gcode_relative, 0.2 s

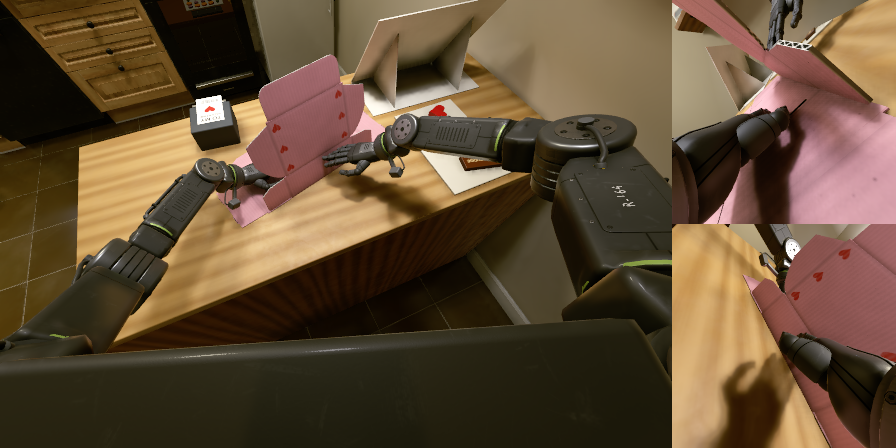R 580 -89 878, 3 7 -100, 35 93 8, 41, tips 44 74 63, 23 121 81, 3 134 79, -14 121 82, -32 104 71. L 607 156 809, 15 -20 -97, -55 80 -25, 39, tips 47 -74 62, 22 -120 81, 3 -130 84, -15 -121 82, -33 -104 71. Base. Head -4 61. Camera 117 -6 1463, 48 -3 -88, -6 -100 0

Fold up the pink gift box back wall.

T1 G91 G1 X-3.3 Y-19.9 Z-20.5 A4.7 B-1.8 C-2.7 S39.5
T1 M100 (thumb) -0.9 0.0 -1.1
T1 M100 (middle) -0.7 -2.1 4.4
T1 M100 (ring) -1.0 1.0 0.0
T2 G91 G1 X1.0 Y-2.8 Z7.1 A0.0 B0.0 C0.0 S21.8
T2 M100 (thumb) -1.2 0.1 -0.3
T2 M100 (index) 0.2 0.3 1.0
T2 M100 (middle) 1.2 3.1 1.9
T2 M100 (ring) -0.1 2.4 2.5
